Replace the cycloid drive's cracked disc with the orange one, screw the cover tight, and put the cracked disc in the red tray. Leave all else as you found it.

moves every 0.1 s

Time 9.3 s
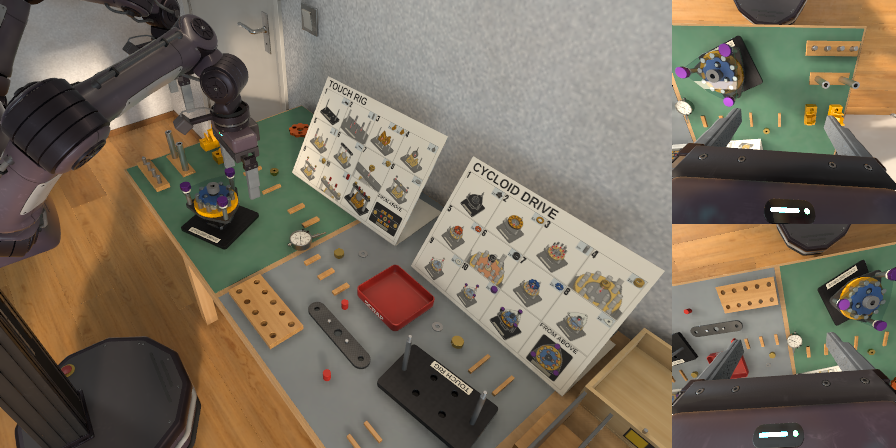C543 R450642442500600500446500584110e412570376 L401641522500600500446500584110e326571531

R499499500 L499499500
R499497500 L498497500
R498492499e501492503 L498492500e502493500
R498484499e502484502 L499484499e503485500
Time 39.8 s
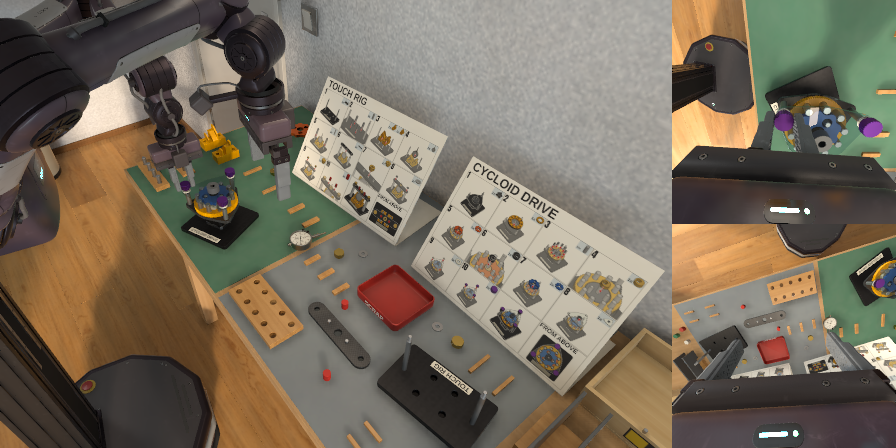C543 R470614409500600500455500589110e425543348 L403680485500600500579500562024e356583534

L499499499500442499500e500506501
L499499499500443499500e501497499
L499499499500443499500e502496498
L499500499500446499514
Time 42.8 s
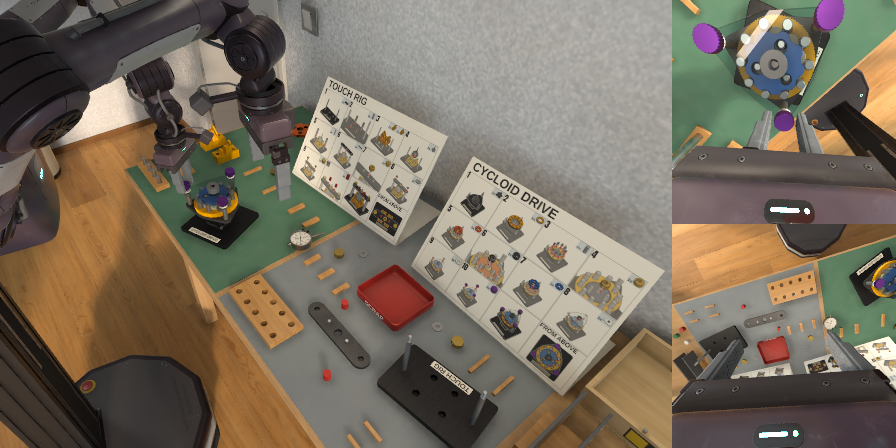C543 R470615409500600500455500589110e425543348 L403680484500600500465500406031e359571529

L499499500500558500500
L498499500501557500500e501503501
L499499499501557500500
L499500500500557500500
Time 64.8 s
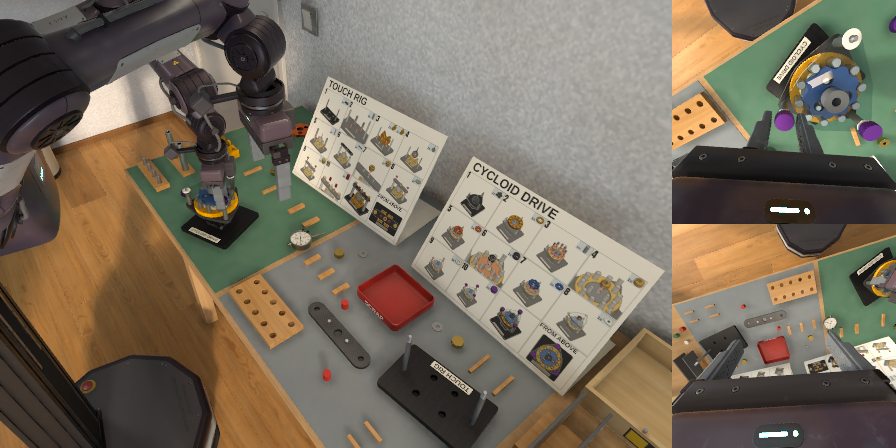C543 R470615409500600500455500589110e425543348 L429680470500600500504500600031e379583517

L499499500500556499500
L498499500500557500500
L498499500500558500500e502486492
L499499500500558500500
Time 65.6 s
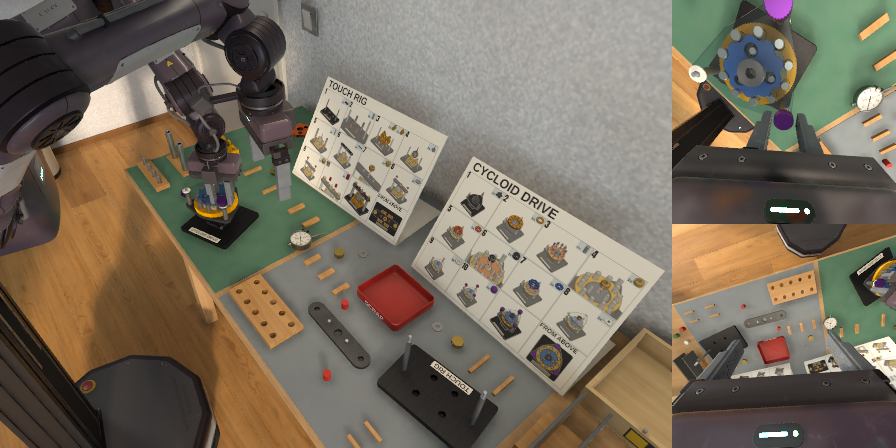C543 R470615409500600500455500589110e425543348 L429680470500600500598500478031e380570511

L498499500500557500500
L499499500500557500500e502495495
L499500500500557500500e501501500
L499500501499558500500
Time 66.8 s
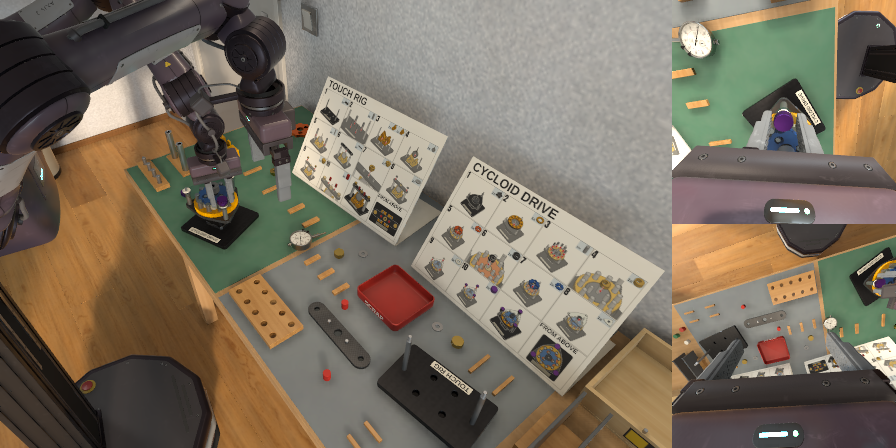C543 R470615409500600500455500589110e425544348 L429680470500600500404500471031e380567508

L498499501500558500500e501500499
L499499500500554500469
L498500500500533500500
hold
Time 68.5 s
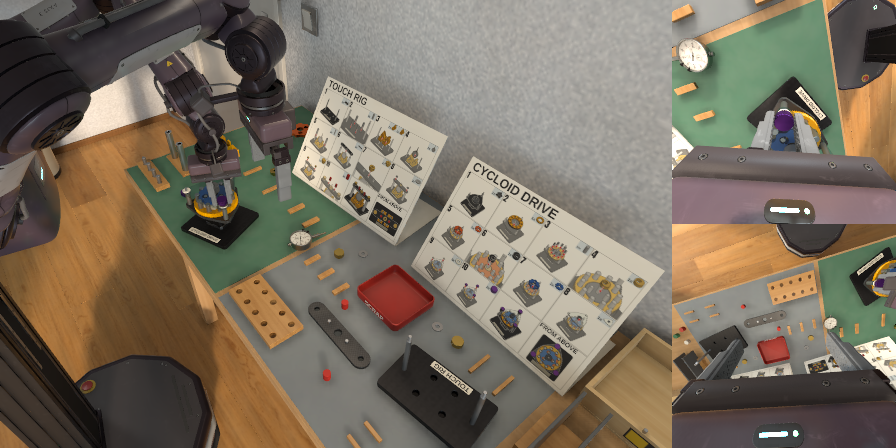C543 R470615409500600500455500589110e425543348 L429680470500600500406500465024e380570511

L498500501500442500500
L498500501500443500500
L497500501500443500500
L497500500500442500500e500514506
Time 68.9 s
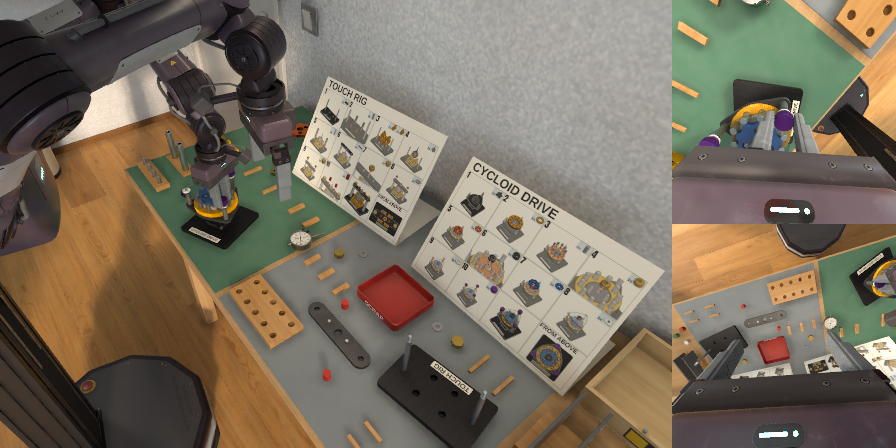C543 R470615409500600500455500589110e425543348 L429680470500600500467500406024e380577515

L497500500500442500500
L497500500500443500500
L497500500500443500500
L497500500499443500500e501502499
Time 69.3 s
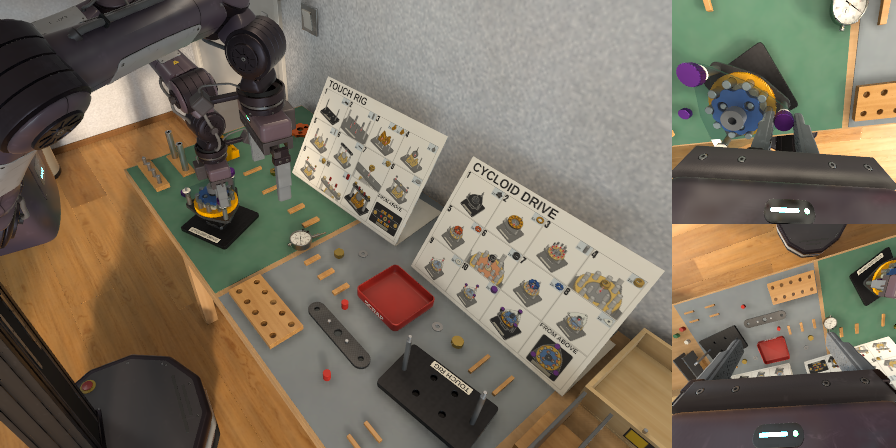C543 R470615409500600500455500589110e425543348 L429680470500600500552500414024e379583518

L497500500499443500500
L497500500500443501500e501503500
L497500500500443501500e502501498
L498500499500443500500e502497497
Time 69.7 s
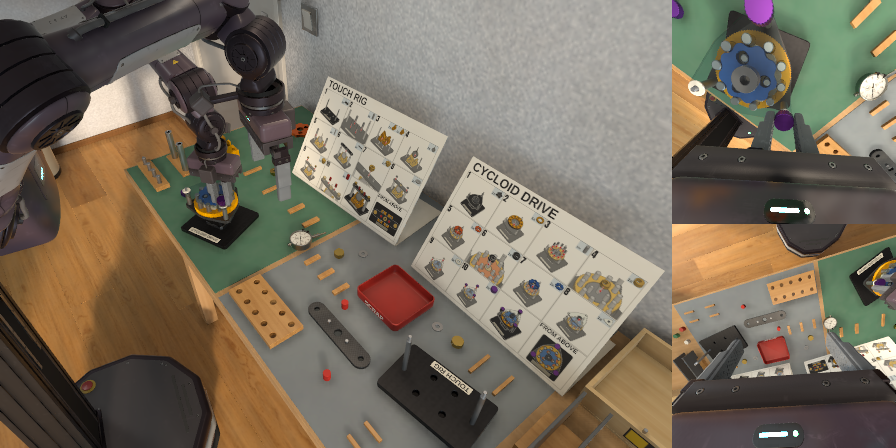C543 R470615409500600500455500589110e425543348 L429680470500600500599500485024e379583518

L498500499500442500500e502500498
L498500499500443500500e501499499
L498500499499443500500e501501499
L498500499499443500500e500504501
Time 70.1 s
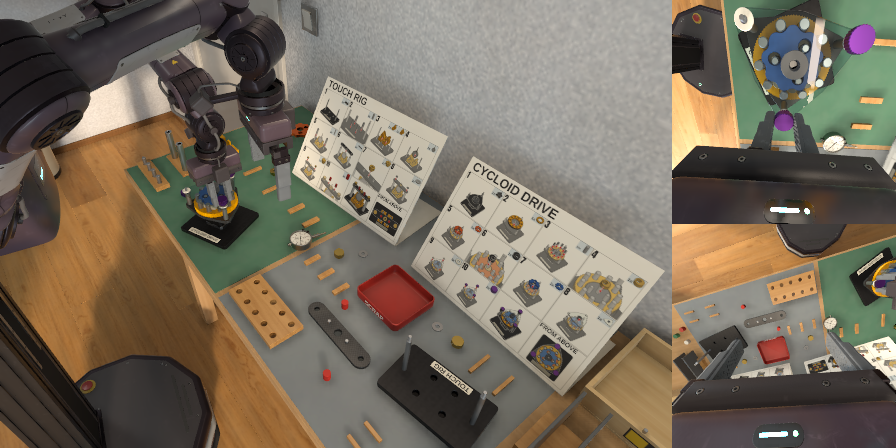C543 R470615409500600500455500589110e425543348 L429680470500600500575500566024e379582517

L498500500500442500500e501503500
L498500500500442501500e501504500
L499500500499443500500e501501499
L499500500500447500515
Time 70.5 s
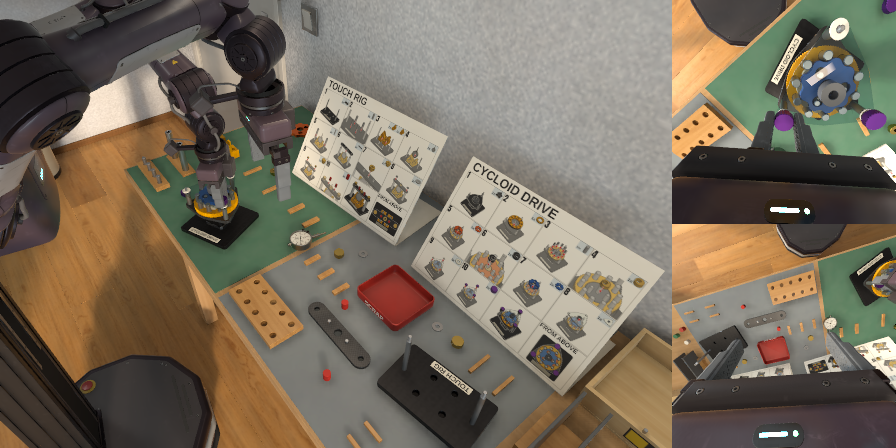C543 R470615409500600500455500589110e425543348 L429680470500600500498500600024e379583518

L499500500500467500507e501504500
L499500500499488500500
hold
hold
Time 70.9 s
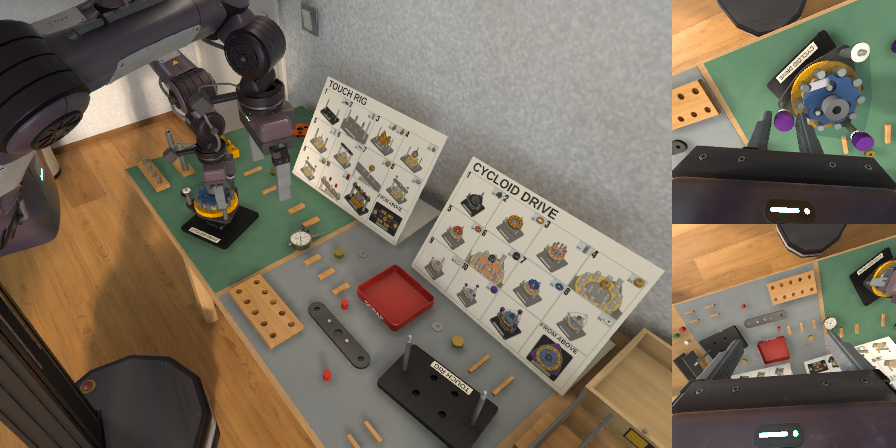C543 R470615409500600500455500589110e425544348 L429680470500600500478500598031e379584518

hold
hold
hold
L498499500500524500500
L498499500500549500500e502488495
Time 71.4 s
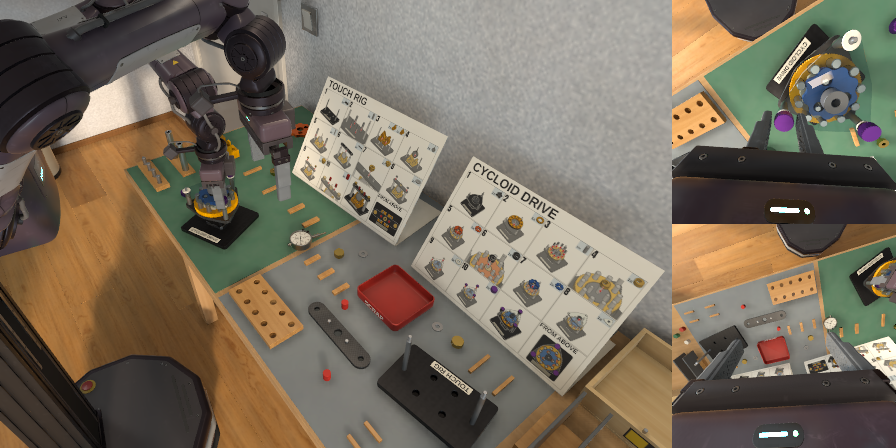C543 R470615409500600500455500589110e425544348 L428680470500600500503500600031e379583518

L499499500500557499500
L499499500500558499500
L499499500500558500500e502486492
L499499500500557500500
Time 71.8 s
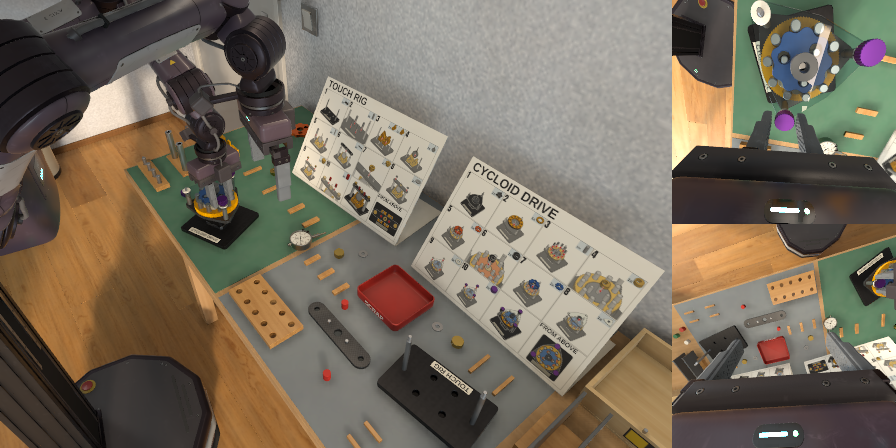C543 R470615409500600500455500589110e425543348 L429680470500600500579500561031e379577515

L499499500500557500500e502485491
L498499500500557500500
L499499500500558499500e502485490
L499500500500558499500
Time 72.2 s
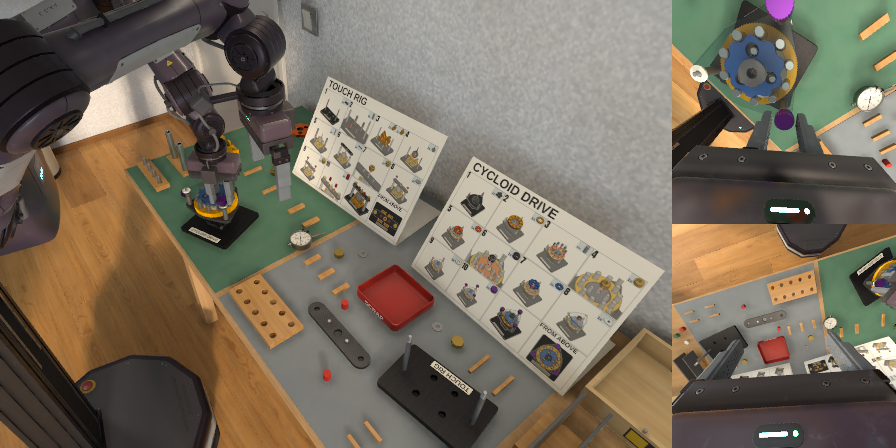C543 R470615409500600500455500589110e425543348 L429680470500600500597500478031e380570511

L498500501500557500500
L498499501500557500500e501495494
L499499500500557499500e500501500
L499499500500557500500
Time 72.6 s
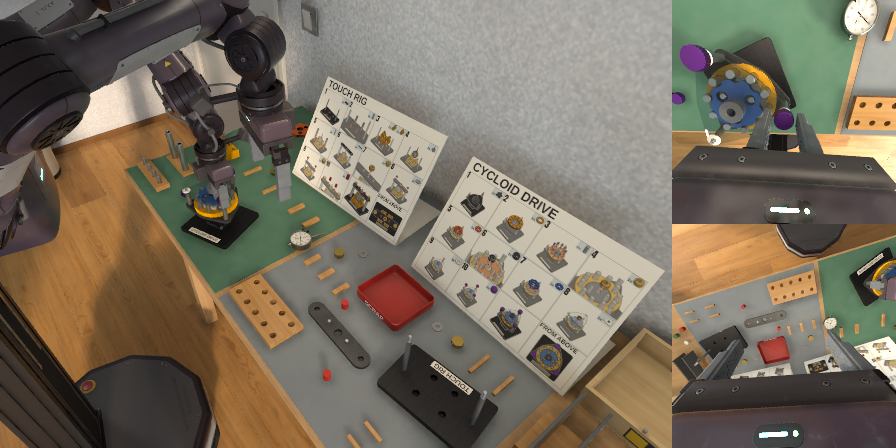C543 R470615409500600500455500589110e425544348 L428680470500600500546500411031e380567509

L499499501500557500500e501501500
L499499500499558500500
L498500500499558500500e501501500
L499499500500557499500e501505502
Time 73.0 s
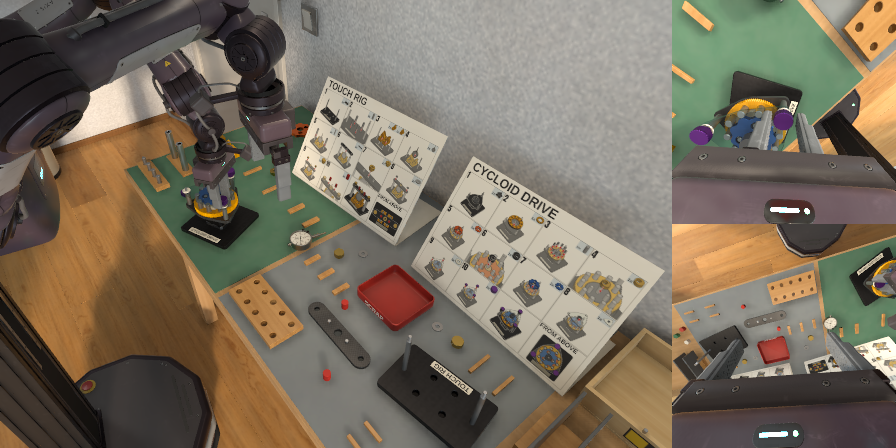C543 R470615409500600500455500589110e425543348 L429680470500600500460500408031e380566508

L499500501500557499500e501502500
L499500500500558500500e501501499
L499499500500558500500e501501499
L498499500500557500500e501500499
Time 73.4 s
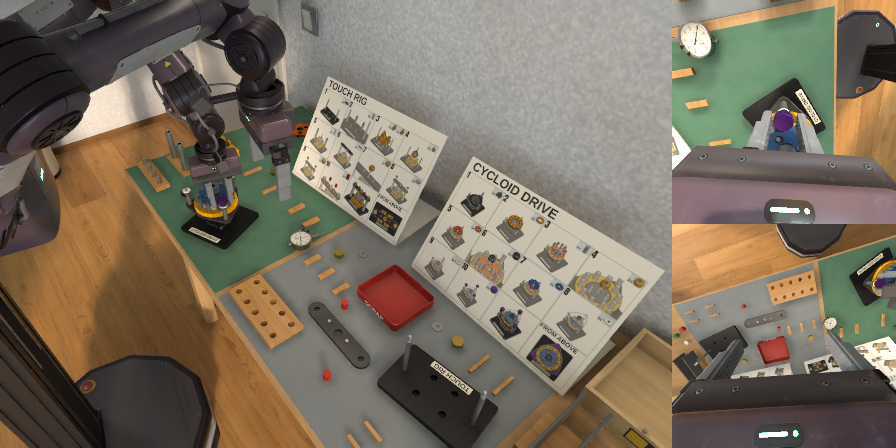C543 R470615409500600500455500589110e425544348 L429680470500600500404500472031e380566508

L498499500500557500500e501502501
L499500500500553500469
L499500501500533500500
L499499500500512500500
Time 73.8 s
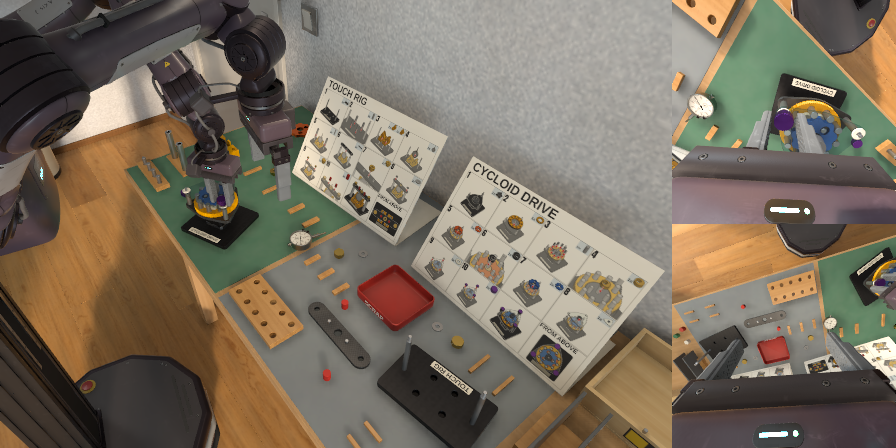C543 R470615409500600500455500589110e425543348 L429680470500600500406500533031e380565507

L498499500
hold
hold
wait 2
L498499501500475500500
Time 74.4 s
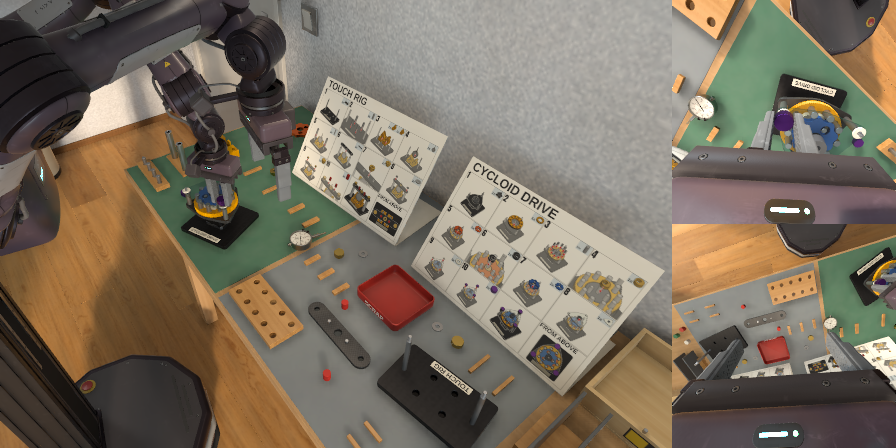C543 R470615409500600500455500589110e425543348 L429680470500600500406500534024e380565507

L498499501500451500500
L498499501500443500500
L498499501500443500500
L498499501500443500500
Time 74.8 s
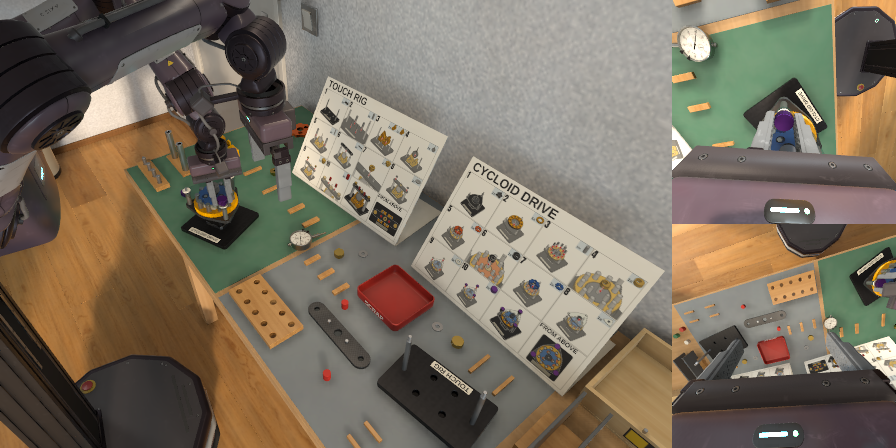C543 R470615409500600500455500589110e425543348 L429680470500600500410500455024e380572512

L498499501500443500500
L498499500500442500500e500514506
L498499500500442500500
L497499500500442500500
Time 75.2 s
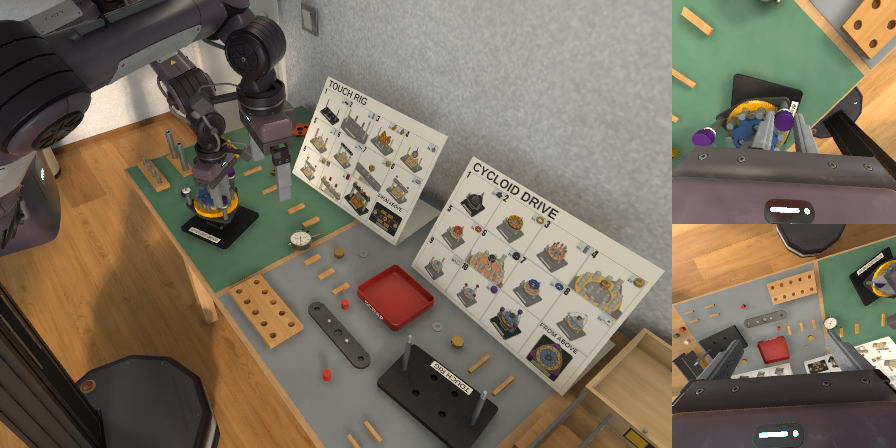C543 R470615409500600500455500589110e425544348 L429680470500600500477500403024e379578516

L497499500500443500500
L497499500500443500500e500512504
L497499500500442501500e501502500
L497499500500442501500e502501498
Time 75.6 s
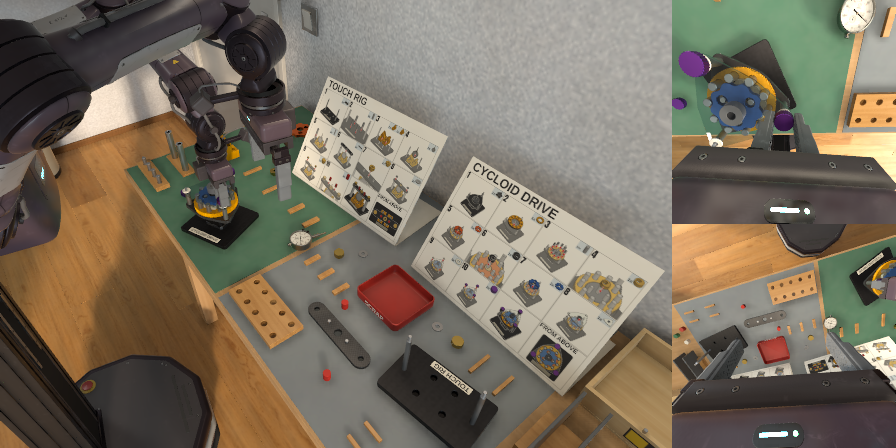C543 R470615409500600500455500589110e425543348 L429680470500600500561500421024e379583518

L497499500500443500500e502499497
L498499500500443500500e502501498
L498499500500443501500e502499498
L498499499500443501500e503501497
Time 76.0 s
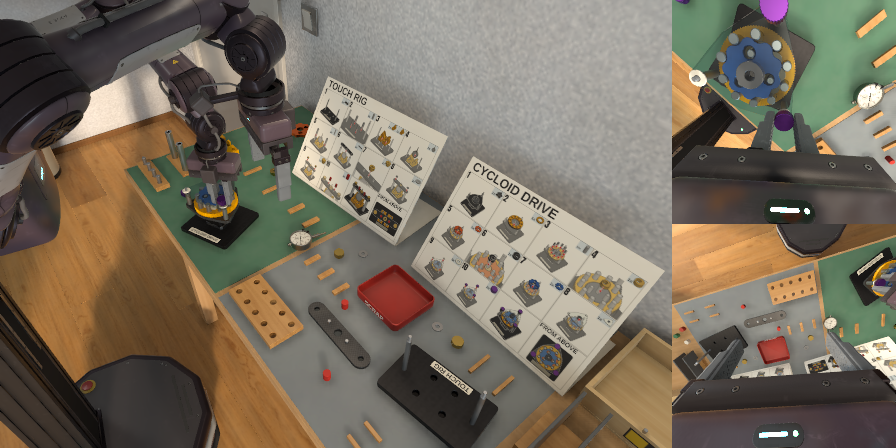C543 R470615409500600500455500589110e425543348 L429680470500600500600500496024e379582518

L498499499500443500500e501500499
L498499500500442500500e501501499
L498499500500442501500e502501498
L498499500500443500500e501501499
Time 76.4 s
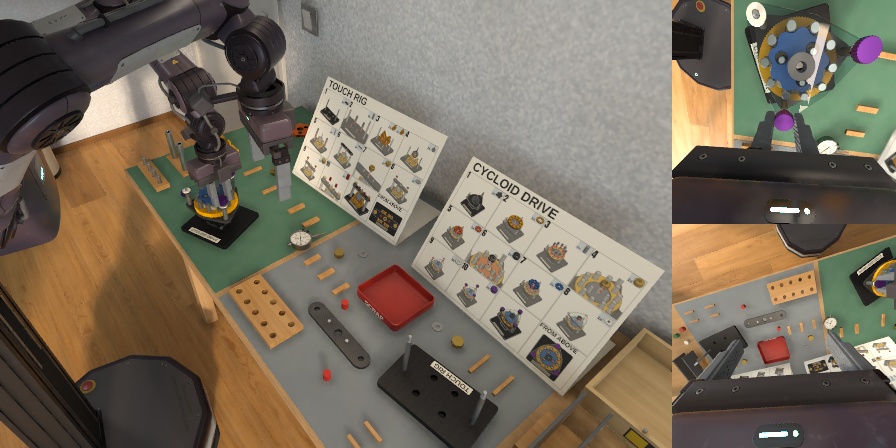C543 R470615409500600500455500589110e425543348 L429680470500600500575500567024e379583518

L498499500500443500500e500502501
L498499500499442500500e501500499
L498499500500447500515
L498499500500467500507
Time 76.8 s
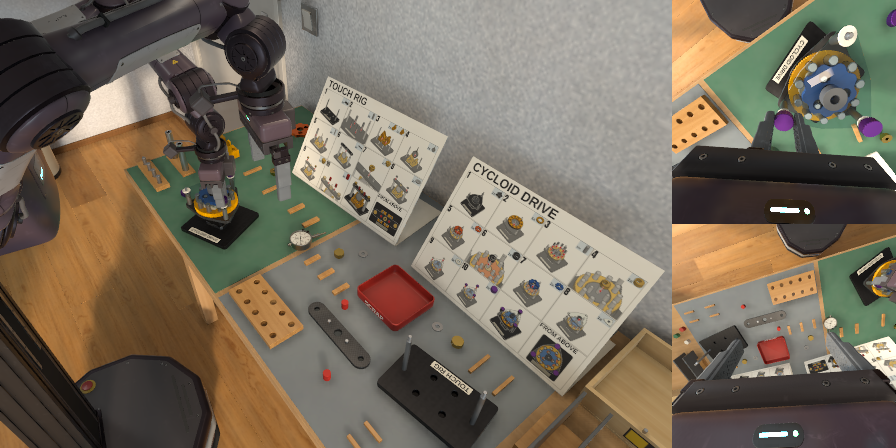C543 R470615409500600500455500589110e425543348 L429680470500600500489500599024e379583518

L498499500499488500500
hold
L499500500
hold
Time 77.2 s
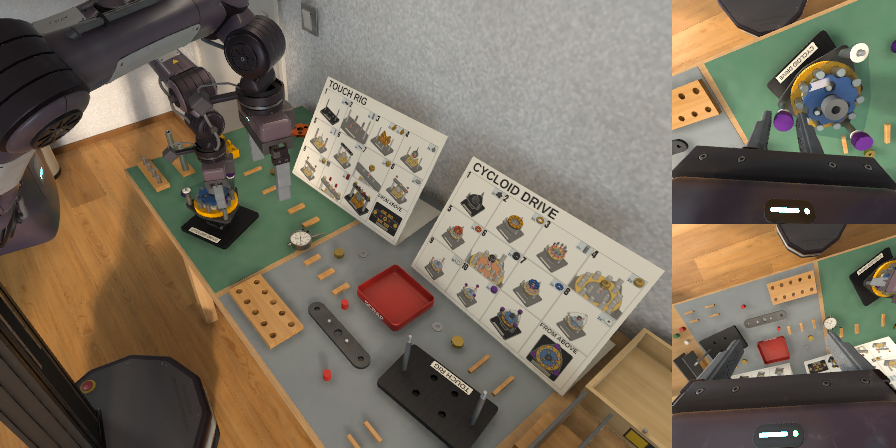C543 R470615409500600500455500589110e425543348 L428679470500600499478501598031e379584518

hold
hold
L499499500500525500500e502493496
L499499500500549500500
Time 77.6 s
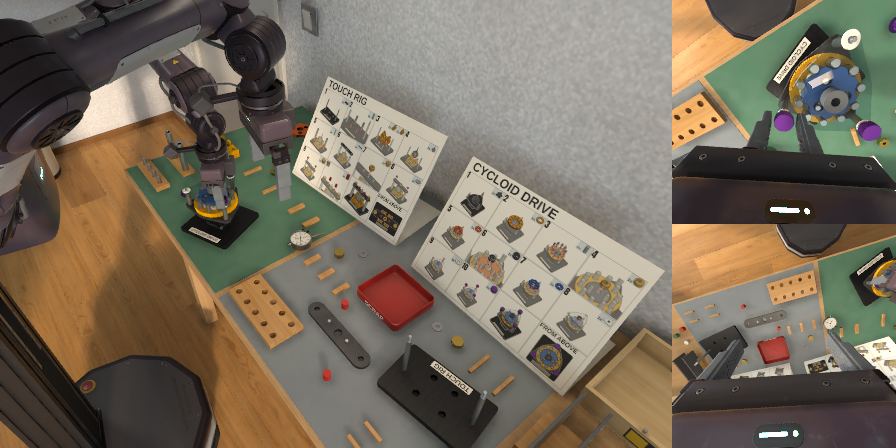C543 R470615409500600500455500589110e425543348 L429680470500600499504501600031e379583518

L499499500500557499500e502486493
L498499500500557499500
L498499500500557500500
L499499500500557500500e503486491
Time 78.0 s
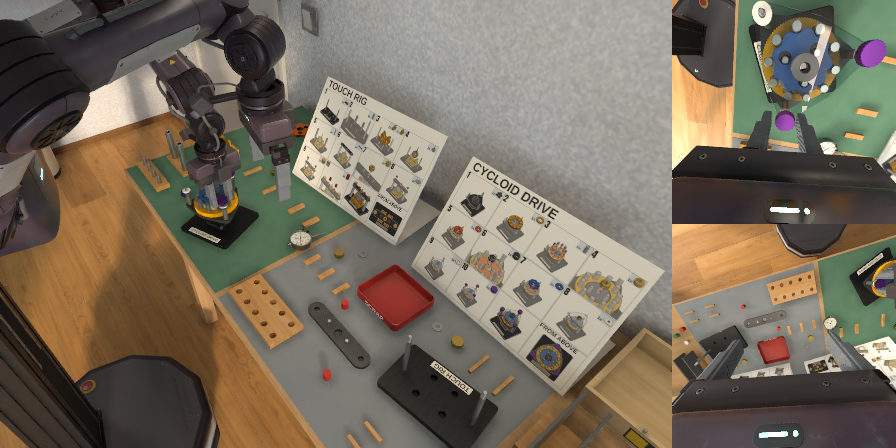C543 R470615409500600500455500589110e425544348 L428680470499600499579501561031e379577515

L499499501500557499500
L499499501500558499500e502485490
L499500500500558500500
L498499500500557500500
